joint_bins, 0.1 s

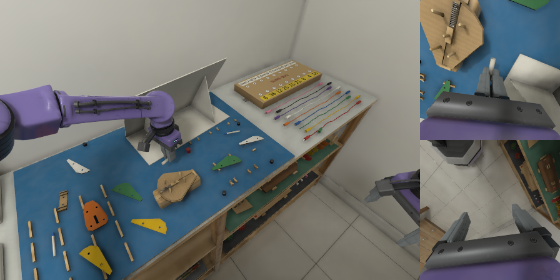R joints 147 103 44 128 39 132 -122, 360 -400 146, -1 0 -100, 97 22 -1, 94. L joints 117 27 46 85 -39 -75 29, 566 169 82, 0 0 -100, 57 82 0, 9. Torso joints 726. Base. Camera 131 5 623, 69 4 -72, 6 -100 0

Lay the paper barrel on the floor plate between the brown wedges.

128 127 128 128 128 128 128 255 132 126 132 137 129 127 125 16 127 128 128 128
